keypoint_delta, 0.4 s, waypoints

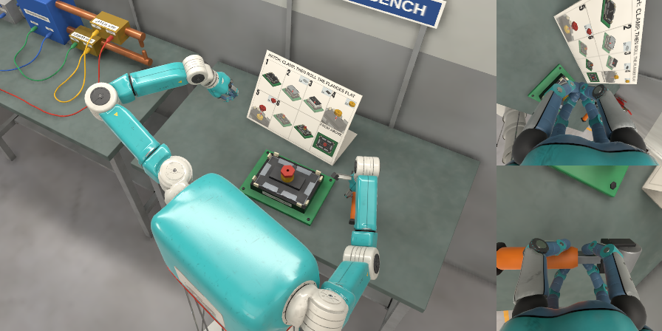R 325 1425 869, 3 98 21, 82 -15 55, 27, tips 0 -26 122, 14 0 122, 0 15 122, -27 0 122. L -100 1192 1127, 49 82 29, 22 -44 87, 0, tips 0 5 124, 6 0 123, 0 -5 122, -5 0 124. Base. Camera 1522, -3 82 57, 100 4 0

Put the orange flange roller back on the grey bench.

R502537495502499464487512430t500522489i470502478m500469477r529502485 L500500500t500474480i468500472m500530474r535500469 B500500500
